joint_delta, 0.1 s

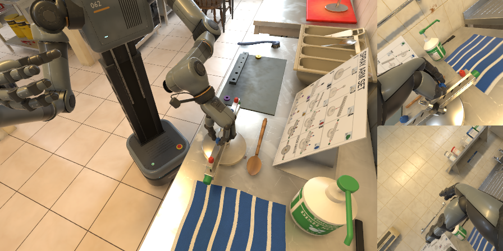R joints 15 23 32 107 -88 58 -143, 547 -280 1349, 30 95 11, 93 -32 18, 96, tips 17 -13 122, 29 106 123, 6 107 125, -18 107 121. L joints 53 21 -53 82 17 -84 83, 680 15 1009, 6 -9 -99, -93 -37 -3, 9, tips 18 -33 124, 25 -59 125, 6 -59 123, -14 -43 56. Torso joints 746. Base. Camera 955 -247 1529, -56 33 -76, 59 80 -9

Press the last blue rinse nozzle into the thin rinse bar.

R500500500499500500500500t500500500 L502495491490494499501491t502488496i499512496m500500500r500500500 B500500500
